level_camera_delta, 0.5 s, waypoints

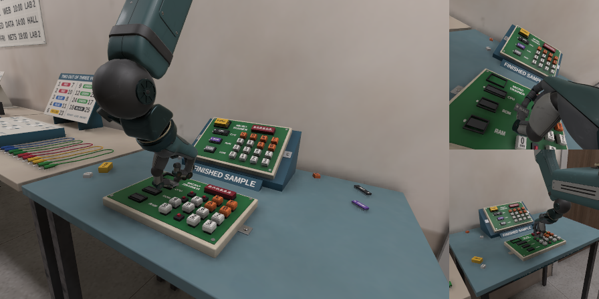R -97 213 426, -16 98 15, 67 -1 74, 5, tips 18 30 107, 19 57 109, 7 44 64. Base. Camera 272, 2 29 96, 100 -5 0

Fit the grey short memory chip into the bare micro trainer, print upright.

R425523507500474502495t500503497i501494496m500500499 B500500500
